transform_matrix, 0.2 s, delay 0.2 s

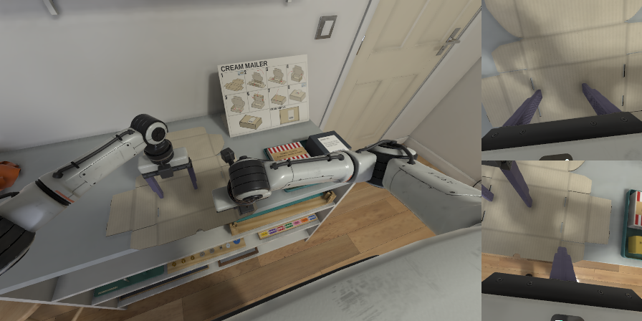R 400 -93 48, 34 0 -94, 0 -100 0, 0. L 530 78 21, 0 0 -100, 1 -100 0, 104. Base. Head -18 48. Camera 145 -24 543, 64 -21 -74, -31 -95 0
right matrix: 0.942 0.003 0.335 0.400 0.003 -1.000 0.001 -0.093 0.335 0.000 -0.942 0.048; gripper: 0.000
left matrix: 1.000 0.005 -0.004 0.530 0.005 -1.000 -0.003 0.078 -0.004 0.003 -1.000 0.021; gripper: 0.104
base: 0.000 0.000 0.000
head: -0.313 0.839

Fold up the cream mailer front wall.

right matrix: 0.927 0.002 0.376 0.343 0.002 -1.000 0.001 -0.040 0.376 -0.001 -0.927 0.021
left matrix: 1.000 0.005 0.000 0.531 0.005 -1.000 -0.007 0.076 0.000 0.007 -1.000 0.000
